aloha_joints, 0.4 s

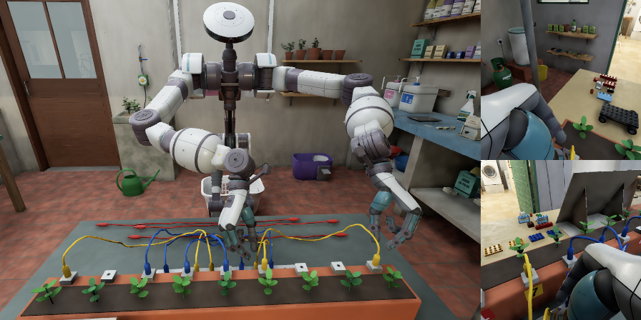R joints 92 18 -83 76 30 -71 122, 926 40 106, 30 39 -87, 70 -71 -7, 2, tips 22 42 153, 24 75 155, 8 55 94. L joints 109 46 -102 70 59 -42 99, 987 372 182, 32 -39 -86, -71 -70 6, 2, tips 22 -42 153, 24 -75 155, 9 -54 93. Torso joints 482. Base. Camera 1457 -15 602, -92 5 -39, 5 100 0
[1.910, 0.806, -1.782, 1.229, 1.021, -0.740, 1.724, 0.02, 0.022, -0.042, 0.153, 0.024, -0.075, 0.155, 0.009, -0.054, 0.093, 1.609, 0.320, -1.456, 1.323, 0.527, -1.237, 2.131, 0.02, 0.022, 0.042, 0.153, 0.024, 0.075, 0.155, 0.008, 0.055, 0.094, 0.482, 0.000, 0.000, 0.000]

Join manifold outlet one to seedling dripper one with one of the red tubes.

[2.025, 0.856, -1.860, 1.372, 0.966, -0.896, 1.622, 0.02, 0.022, -0.041, 0.153, 0.024, -0.074, 0.155, 0.009, -0.054, 0.093, 1.715, 0.417, -1.513, 1.474, 0.618, -1.397, 1.967, 0.02, 0.022, 0.041, 0.153, 0.024, 0.075, 0.155, 0.008, 0.055, 0.093, 0.481, 0.000, 0.000, 0.000]
